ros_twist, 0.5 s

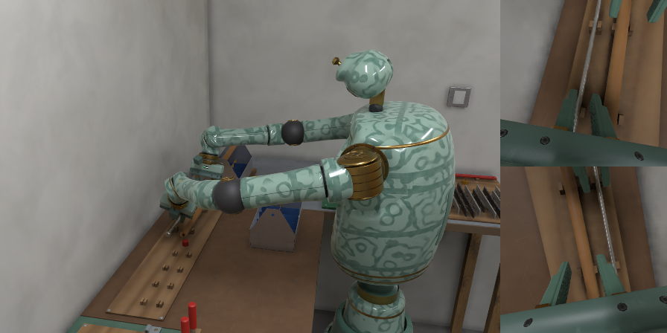R 638 -65 73, 7 31 -95, 97 18 14, 38. L 662 66 45, 33 -50 -80, -94 -17 -29, 20. Base. Camera -59 1295 786, 33 -87 -37, -93 -36 1

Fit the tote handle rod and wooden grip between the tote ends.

right_twist: {linear: {x: 0.004, y: 0.012, z: -0.032}, angular: {x: 0.00, y: 0.00, z: 0.00}}
right_gripper: {position: 0.038}
left_twist: {linear: {x: 0.005, y: -0.005, z: -0.009}, angular: {x: 0.00, y: 0.00, z: 0.00}}
left_gripper: {position: 0.020}
cmd_vel: {linear: {x: 0.000, y: 0.000}, angular: {z: 0.000}}
